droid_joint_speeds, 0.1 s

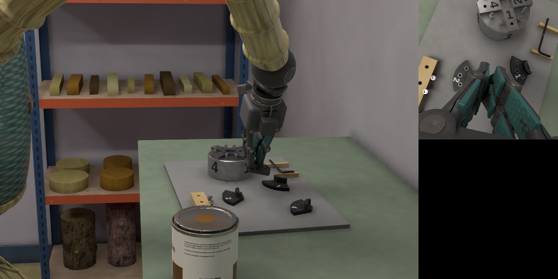R joints 132 31 33 115 143 33 122, 664 -82 111, -2 42 -91, 100 6 1, 9. Torso joints 776. Base. Camera 300 -1291 517, 21 94 -29, 98 -21 2

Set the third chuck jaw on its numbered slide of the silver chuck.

[-0.32, 0.02, 0.57, -0.29, 0.00, 0.86, -0.99, 0.94, 0.002, 0.000, 0.000, 0.00]
